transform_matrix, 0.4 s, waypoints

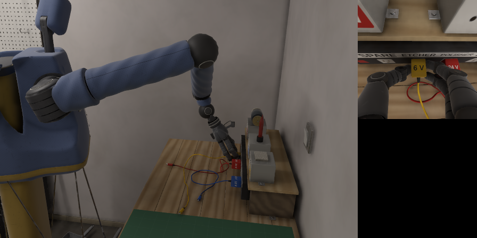R 866 -70 65, 51 -27 -82, -46 -89 1, 27, tips 0 -23 175, 15 26 178, -15 28 176. Base. Camera 276 -1397 764, 21 92 -34, 98 -22 1
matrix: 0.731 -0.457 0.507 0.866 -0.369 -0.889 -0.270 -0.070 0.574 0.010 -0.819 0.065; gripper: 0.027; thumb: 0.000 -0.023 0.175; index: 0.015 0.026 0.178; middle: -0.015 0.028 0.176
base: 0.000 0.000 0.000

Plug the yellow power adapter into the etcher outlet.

matrix: 0.725 -0.455 0.517 0.867 -0.366 -0.891 -0.269 -0.070 0.583 0.006 -0.813 0.064; gripper: 0.031; thumb: 0.000 -0.025 0.175; index: 0.015 0.028 0.178; middle: -0.015 0.030 0.176
base: 0.000 0.000 -0.001
